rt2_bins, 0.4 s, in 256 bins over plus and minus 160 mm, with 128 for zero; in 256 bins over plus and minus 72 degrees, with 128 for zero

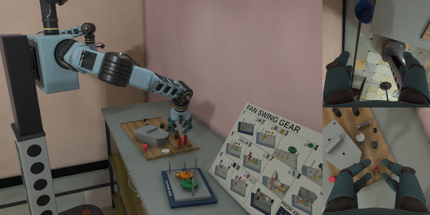R 444 -399 99, 27 38 -88, 81 -59 -1, 22, tips 19 -19 132, 19 19 131, -19 19 131, -19 -19 131. L 342 334 298, 0 0 -100, 0 -100 0, 112, tips 19 66 131, 19 -66 131, -19 -66 131, -19 66 131. Base. Camera -240 -1246 555, 54 78 -31, 82 -57 -1

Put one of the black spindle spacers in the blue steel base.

0 169 189 114 131 126 123 205 128 128 128 128 128 128 128 128 128 128 128 128 128 128 128 128 128 128 0 128 128 128 128 128 128 128 128 128 128 128 128 128 128 128
